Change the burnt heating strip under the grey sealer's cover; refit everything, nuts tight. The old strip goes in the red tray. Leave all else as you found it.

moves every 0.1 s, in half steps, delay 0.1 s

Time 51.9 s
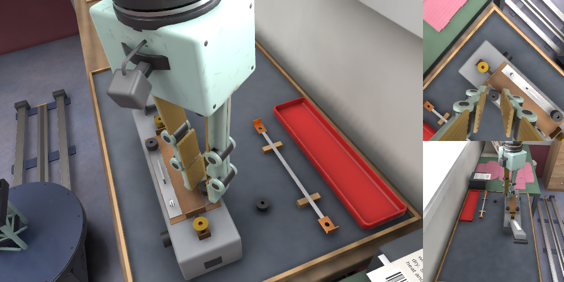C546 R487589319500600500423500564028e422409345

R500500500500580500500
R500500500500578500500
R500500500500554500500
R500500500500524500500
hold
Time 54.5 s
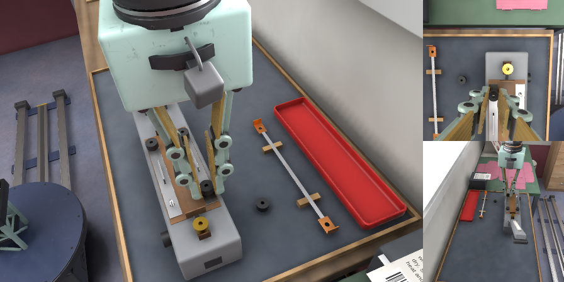C546 R487589319500600500404500472018e422409345

R500500500500418500500
R500500500500418500500
R500500500500418500500
R500500500500418500500
R500500500500418500500
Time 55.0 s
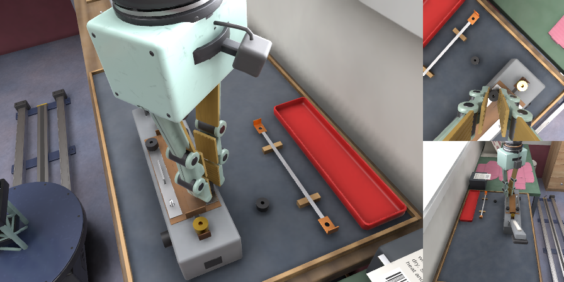C546 R487589319500600500449500414018e422409345

R500500500500420500500
R500500500500420500500
R500500500500418500500
R500500500500418500500
R500500500500418500500
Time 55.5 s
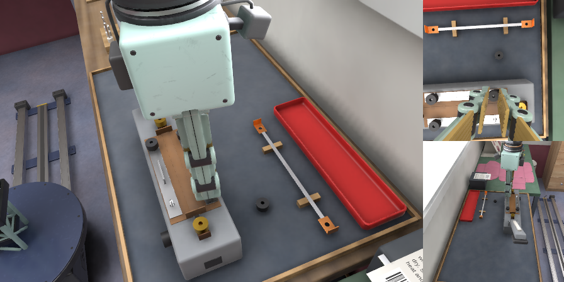C546 R487589319500600500522500403018e422409345

R500500500500420500500
R500500500500420500500
R500500500500418500500
R500500500500418500500
R500500500500418500500
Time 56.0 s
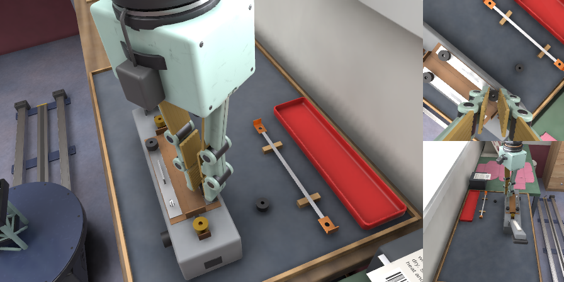C546 R487589319500600500583500444018e422409345

R500500500500418500500
R500500500500420500500
R500500500500420500500
R500500500500418500500
R500500500500418500500
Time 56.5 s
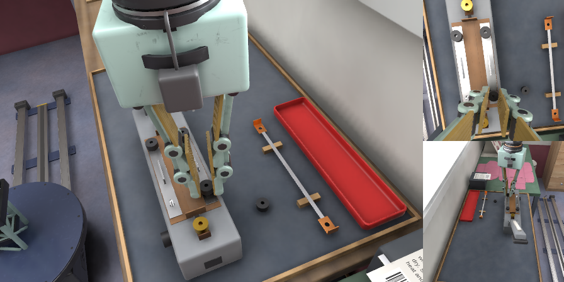C546 R487589319500600500599500516018e422409344

R500500500500418500500
R500500500500418500500
R500500500500420500510
R500500500500440500500
R500500500500472500500
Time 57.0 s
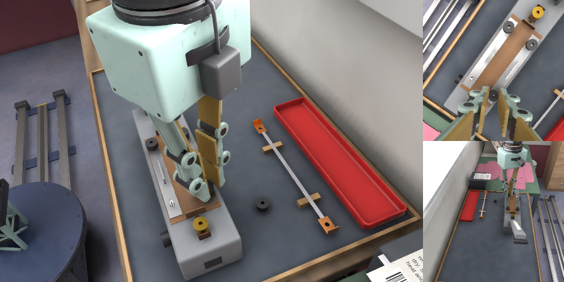C546 R487589319500600500562500578018e422409344

hold
hold
R500500500500522500500
R500500500500554500500
R500500500500576500500
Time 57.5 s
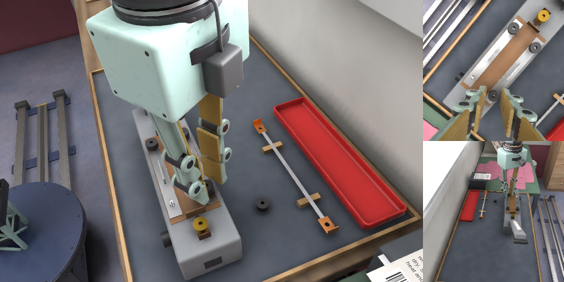C546 R487589319500600500565500576028e422409344

R500500500500582500500
R500500500500582500500
R500500500500582500500
R500500500500582500500
R500500500500580500500
